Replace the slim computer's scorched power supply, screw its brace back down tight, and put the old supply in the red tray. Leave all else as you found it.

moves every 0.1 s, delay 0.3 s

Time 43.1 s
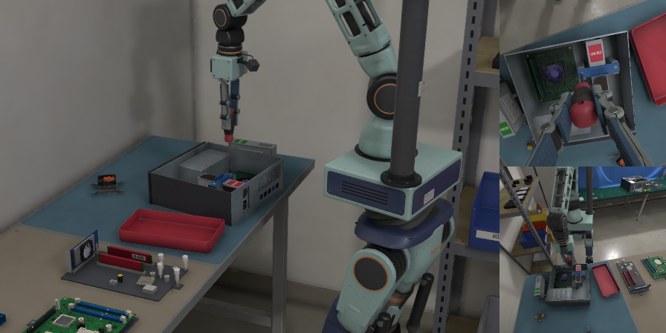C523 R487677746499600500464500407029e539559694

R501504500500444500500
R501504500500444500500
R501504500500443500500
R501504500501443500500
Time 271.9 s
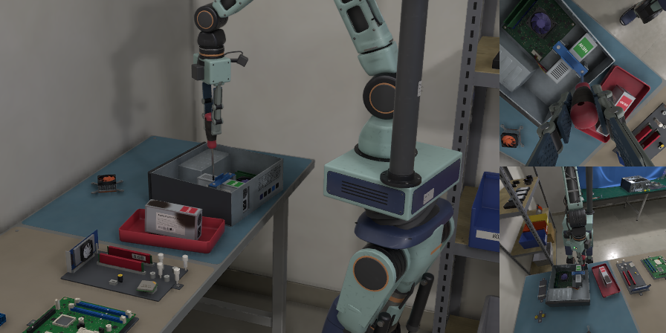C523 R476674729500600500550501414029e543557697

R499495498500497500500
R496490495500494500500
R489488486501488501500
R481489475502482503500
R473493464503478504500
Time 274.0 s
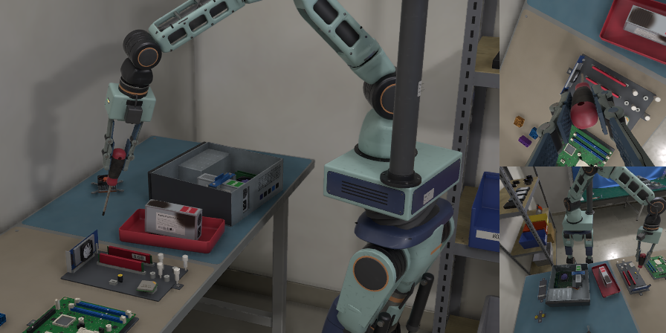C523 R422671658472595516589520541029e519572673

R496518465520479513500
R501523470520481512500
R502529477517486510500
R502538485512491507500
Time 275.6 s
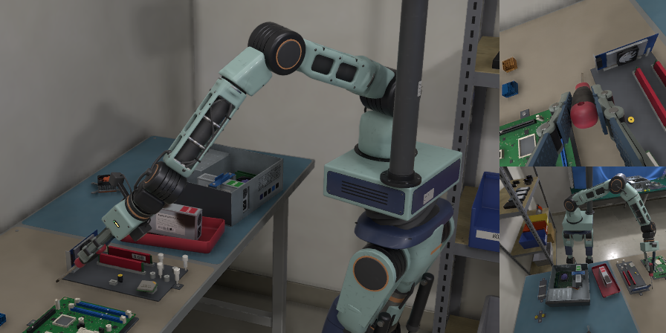C523 R413711628438571533547500588029e513600635

R514516493
R516523491
R517528491
R517532491
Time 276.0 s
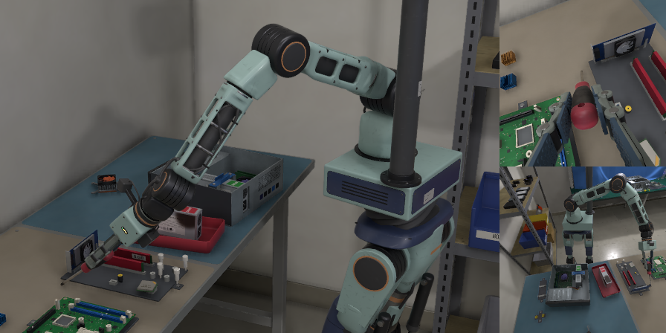C523 R418714626437570533547500589030e515601632

R514531493
R510527495
R506520497
R504511498
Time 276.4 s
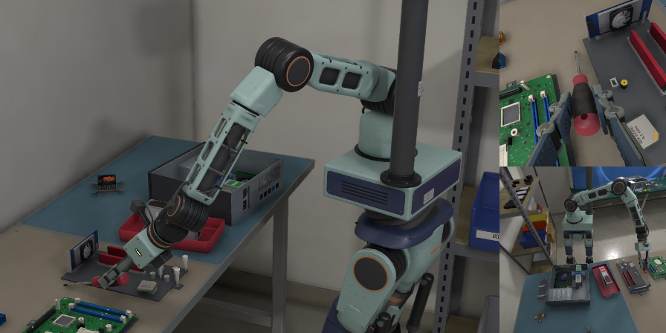C523 R425725622437571533547500589030e517608626

hold
R502503499
hold
hold
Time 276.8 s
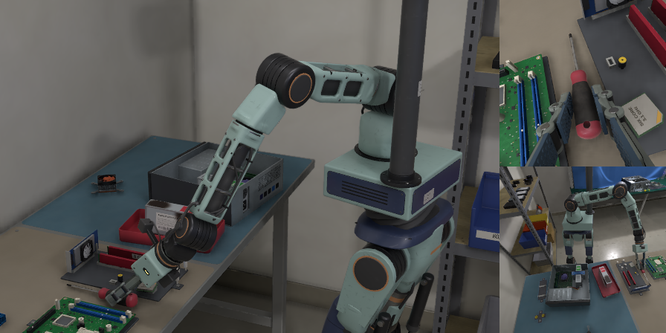C523 R427733620437570533547500588029e517614622

R500500500500500500500
hold
hold
hold
R500500500500500500511
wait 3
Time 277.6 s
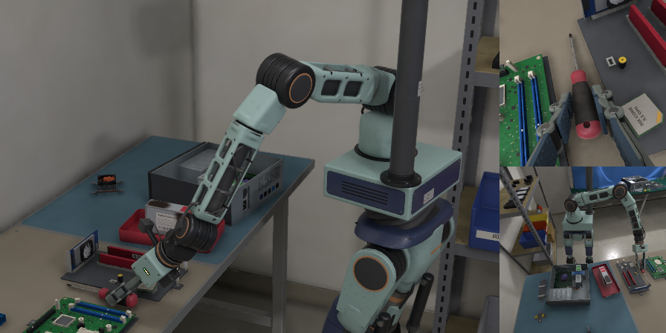C523 R427733620437570533547500588029e517614622

hold
R501498499500500499500
R502492499
R502480500
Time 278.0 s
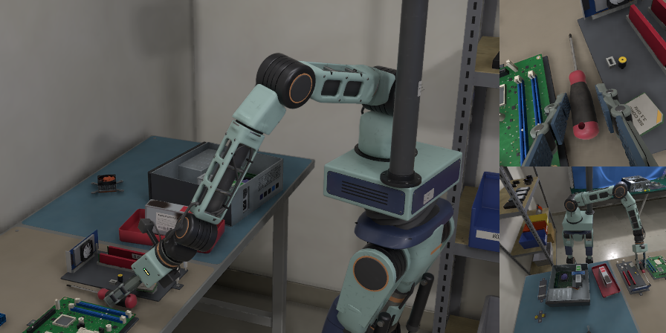C523 R427733620437570533547500588040e517614622

R501467500
R500455500
R504449502
R513452506
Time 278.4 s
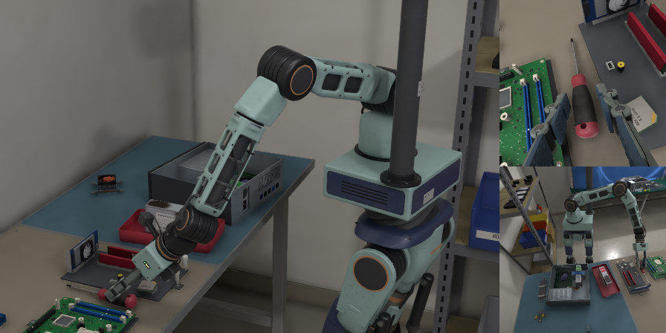C523 R428728620437571533546500589040e518610623

R522457509500500500540
R530466512
R531474514
R523484511
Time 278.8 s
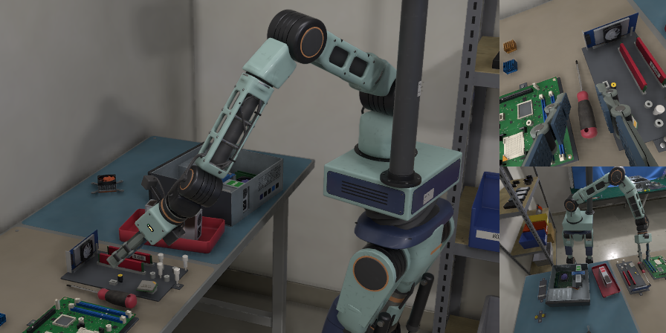C523 R432707622437571533546500589041e523593629

R513492506
R505498503
R502500501
hold
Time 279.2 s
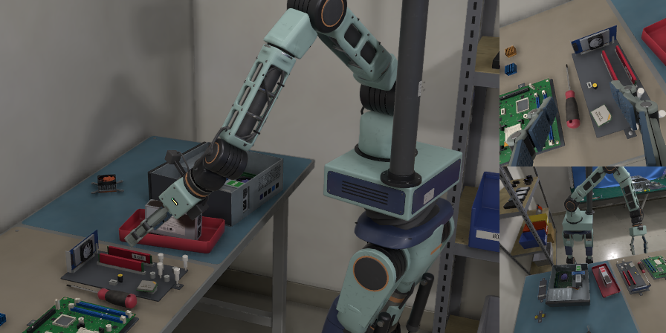C523 R443697627437571532546501589080e532579633

hold
hold
hold
hold
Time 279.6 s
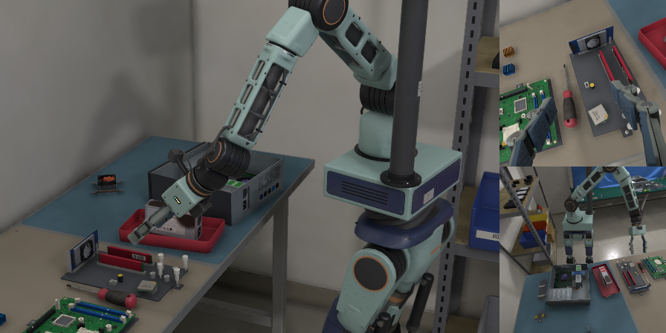C523 R444697627437571533546500589080e533578634

hold
hold
hold
hold
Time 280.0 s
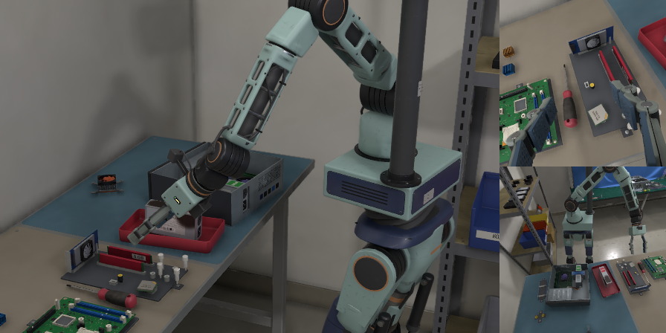C523 R444697627437571533547500589080e533578634

hold
hold
hold
hold
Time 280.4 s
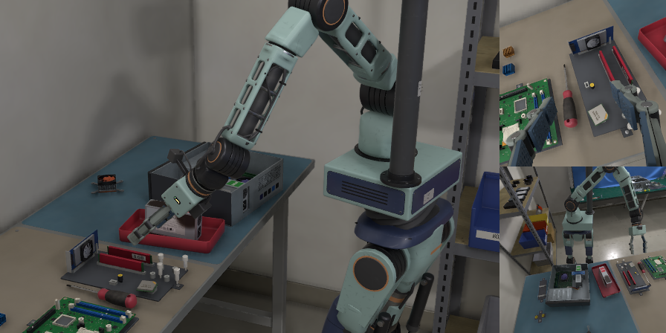C523 R444697627437571533547500589080e533578634

done
